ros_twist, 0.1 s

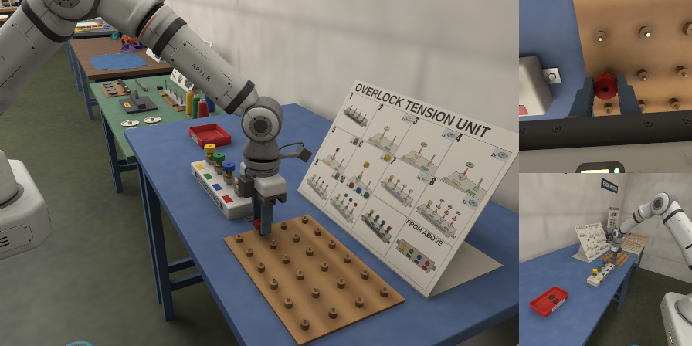R 506 -417 33, -1 1 -100, -19 -98 -1, 27. Camera 79 -982 497, 54 72 -44, 80 -60 -1

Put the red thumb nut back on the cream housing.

twist: {linear: {x: 0.001, y: 0.012, z: 0.083}, angular: {x: 0.00, y: 0.00, z: 0.26}}
gripper: {position: 0.000}
